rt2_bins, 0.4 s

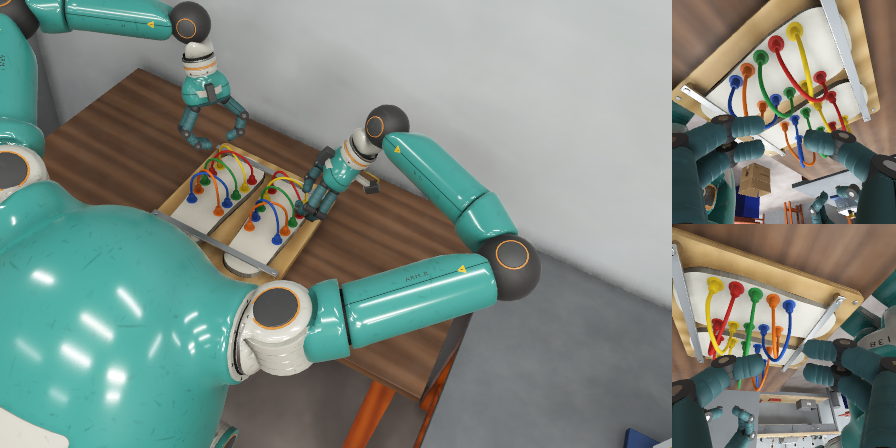R 408 -114 928, -20 45 -87, -93 -37 2, 32, tips 0 -25 129, 12 24 131, -12 24 131. L 446 93 929, -14 -35 -93, 80 -60 10, 32, tips 0 25 130, 12 -24 131, -12 -24 130. Base. Camera -285 -379 1752, 62 17 -76, 43 -89 15

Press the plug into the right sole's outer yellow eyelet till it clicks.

0 128 128 128 128 128 128 191 128 128 128 128 128 128 128 128 128 105 167 128 117 157 170 192 128 128 128 128 128 128 128 128 128 128 128 128
